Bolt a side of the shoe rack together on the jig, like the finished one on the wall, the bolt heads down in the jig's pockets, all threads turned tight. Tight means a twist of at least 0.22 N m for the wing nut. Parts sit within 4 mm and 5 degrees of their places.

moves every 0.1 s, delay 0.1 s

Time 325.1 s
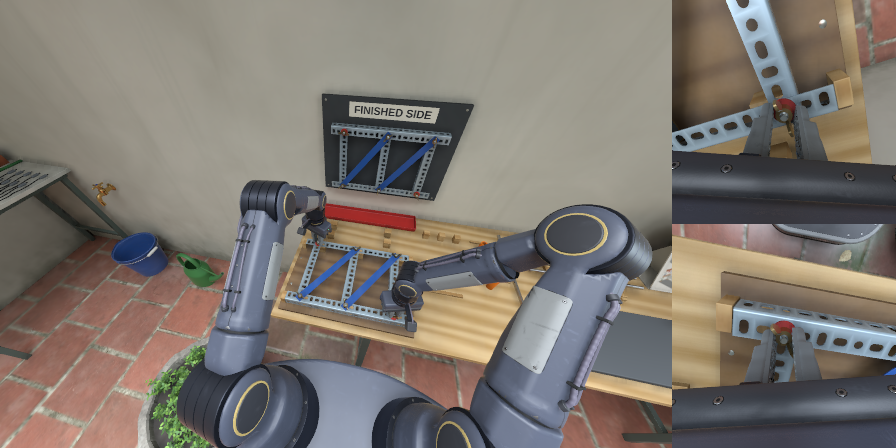C547 R545682319500600500400500493015e585560295 L480683395500600500418500557015e464575334

R500499499500500500500 L499499499500500500500
hold
hold
hold
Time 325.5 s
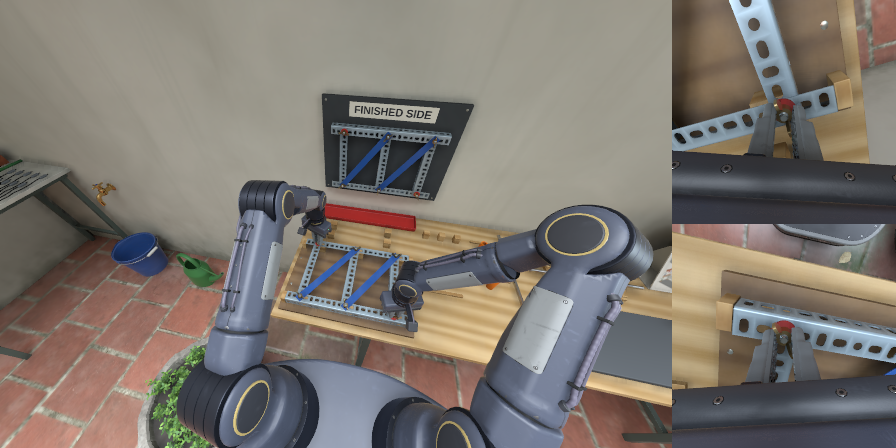C547 R545682319500600500400500492014e585560295 L480682394500600500418500557014e463575334

R500499499500525500500 L499499499500525500500
R500500499500550500500 L499499499500550500500
R499500499500561500500 L499499499500561500500
R499499499500561500500 L499499499501561500500e482506505
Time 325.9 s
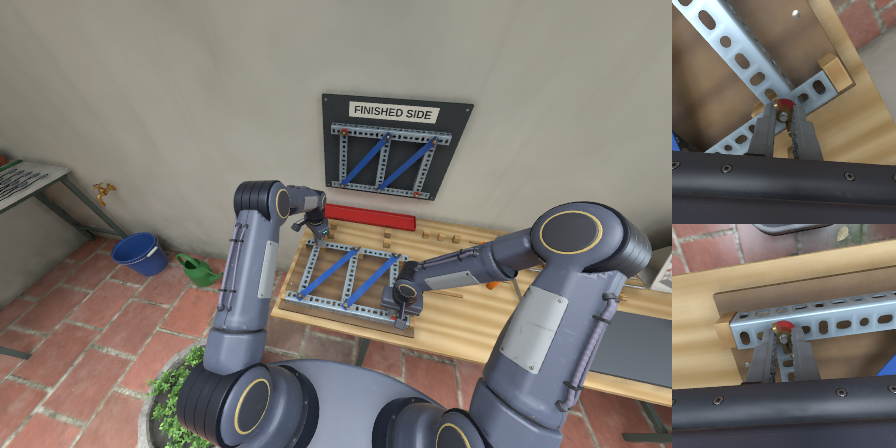C547 R545682319500600500407499538014e582558295 L480682394500600500452500588014e460576335

R499499499500561500500 L500499499501561500500
R499499499500560500500 L500499499500560500500
R499499499500561500500e476492500 L500499499500561500500
R499499499500560501500 L500499499500560500500
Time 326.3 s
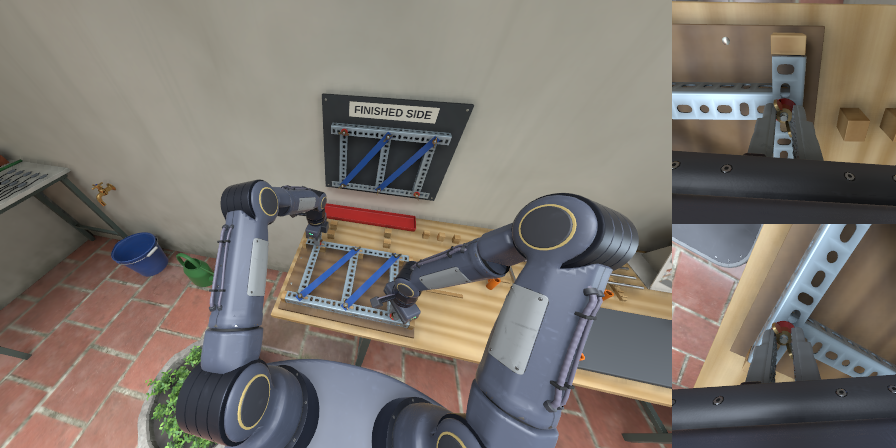C547 R545682319500600501472500596014e573554295 L480683394500600500539500592014e453577336

R499499499500561501500 L499499499500561500500
R499499499500562500500 L499499499500562500500e485510504
R499499499500561500500 L499499499500561500500
R499499499500561500500 L499499499500562500500
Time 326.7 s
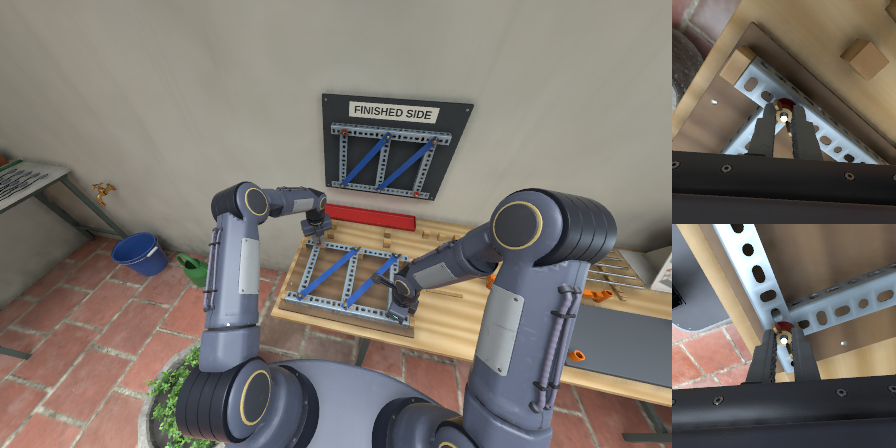C547 R545682319500600500548500588014e563551294 L480683394500600500592500539014e447580337

R499499499500561501500 L500499499501562500500
R499499500500560501500 L500499499501560500500e488511503
R499499500500560500500 L500499499500560501500
R499499500500562500500 L499499499500562501500
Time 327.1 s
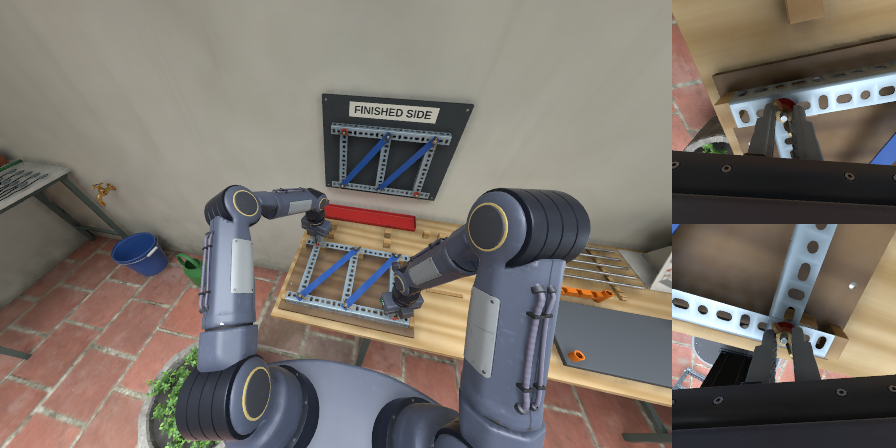C547 R545682319500600500600500506014e554549294 L480683394500600500582500442014e442584338

R499499500501560500500 L499499499500561500500
R499500500501560501500 L499499499500560500500
R499500500501561501500 L499499499501561500500e490511502
R500500500501561500500 L500499499501562500500
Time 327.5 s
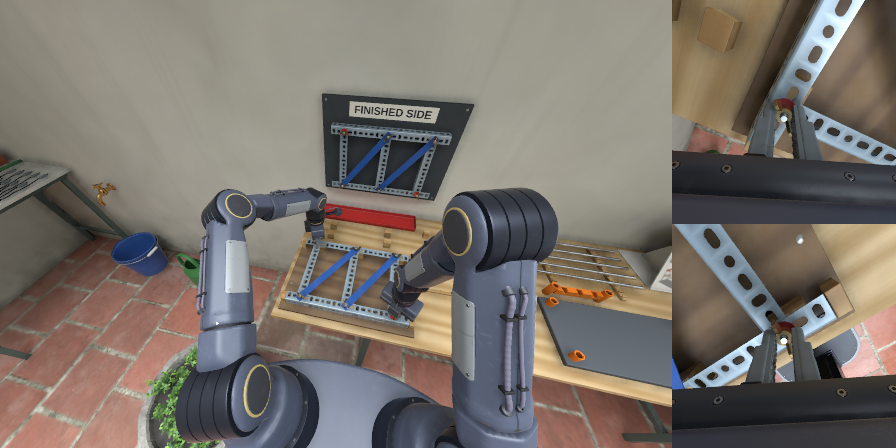C547 R545682319500600500566500425014e545549293 L480683394500600500506500400014e438587339

R500500499500560500500 L500499499500561500500
R500500499500560500500 L500499499500560501500
R500500499500561500500 L499499499501561500500e493510502
R500500499501561500500 L499499499501562500500
